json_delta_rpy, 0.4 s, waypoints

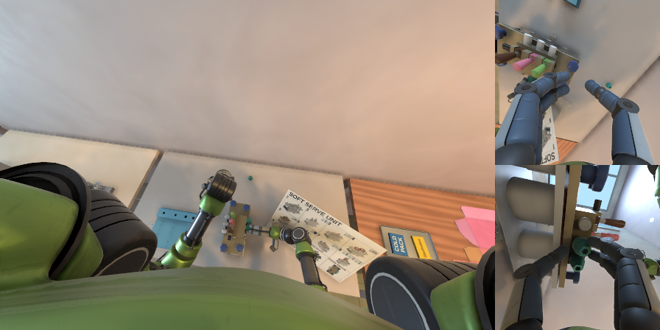R 244 17 117, -1 100 0, -26 0 97, 27, tips 0 -22 145, 12 23 146, -12 22 147. L 352 148 270, 1 0 -100, 94 34 0, 22, tips 0 20 146, 12 -19 146, -12 -19 147. Base. Camera 97 12 975, 50 8 -86, 16 -99 0

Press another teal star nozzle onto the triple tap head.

{"right": {"position": {"x": 0.0, "y": -3.0, "z": 2.7}, "rotation": {"roll": 0.3, "pitch": 0.1, "yaw": -0.1}, "thumb": {"thumb_x": 0.0, "thumb_y": -0.1, "thumb_z": 0.0}, "index": {"index_x": 0.0, "index_y": -0.2, "index_z": -0.4}, "middle": {"middle_x": 0.0, "middle_y": 0.0, "middle_z": -0.2}}, "left": {"position": {"x": 0.1, "y": -0.4, "z": 0.1}, "rotation": {"roll": -0.2, "pitch": -0.1, "yaw": 0.0}, "thumb": {"thumb_x": 0.0, "thumb_y": -0.1, "thumb_z": 0.0}, "index": {"index_x": 0.0, "index_y": -0.1, "index_z": -0.1}, "middle": {"middle_x": 0.0, "middle_y": -0.1, "middle_z": 0.0}}}
